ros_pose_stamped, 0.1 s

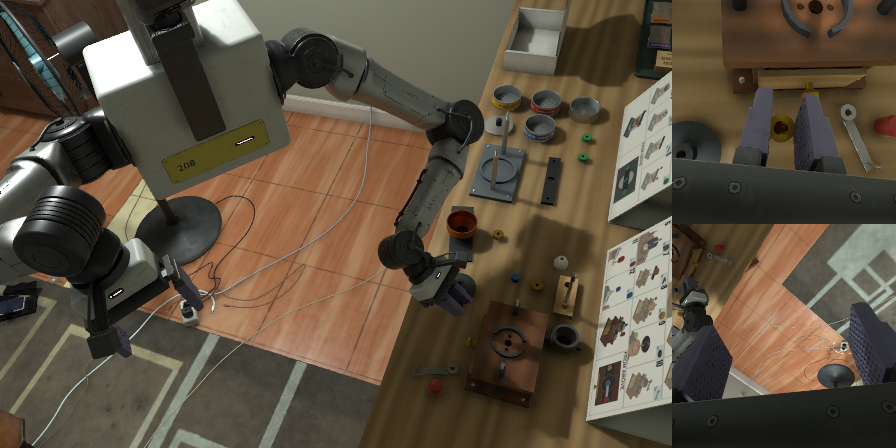R 521 -168 587, 18 19 -96, 4 -98 -18, 94. L 461 323 108, 65 41 -64, 54 -84 0, 21. Camera 981 -41 1202, -60 17 -78, 42 90 -14
right_pose: {position: {x: 0.5214, y: -0.1682, z: 0.5871}, orientation: {x: -0.991, y: -0.010, z: -0.094, w: 0.094}}
right_gripper: {position: 0.0940}
left_pose: {position: {x: 0.4613, y: 0.3234, z: 0.1081}, orientation: {x: -0.870, y: -0.253, z: -0.406, w: 0.119}}
left_gripper: {position: 0.0206}

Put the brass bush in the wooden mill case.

right_pose: {position: {x: 0.5216, y: -0.1683, z: 0.5872}, orientation: {x: -0.991, y: -0.011, z: -0.094, w: 0.094}}
left_pose: {position: {x: 0.5022, y: 0.3327, z: 0.1301}, orientation: {x: -0.870, y: -0.253, z: -0.406, w: 0.118}}
left_gripper: {position: 0.0000}
